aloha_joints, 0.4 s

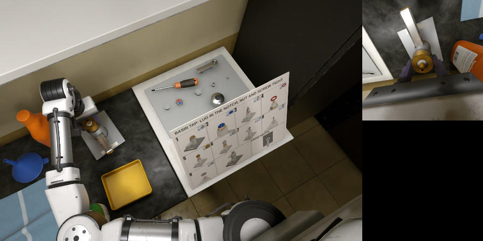R joints -67 92 84 83 -92 -97 162, 762 252 122, -1 0 -100, -2 100 0, 47. Torso joints 666. Base. Camera 339 104 871, 34 -17 -92, -48 -88 -1
[-1.175, 1.610, 1.464, 1.452, -1.605, -1.691, 2.836, 0.42, 0.666, 0.000, 0.000, 0.000]

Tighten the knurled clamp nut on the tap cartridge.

[-1.174, 1.609, 1.464, 1.451, -1.604, -1.691, 2.836, 0.51, 0.666, 0.000, 0.000, 0.000]
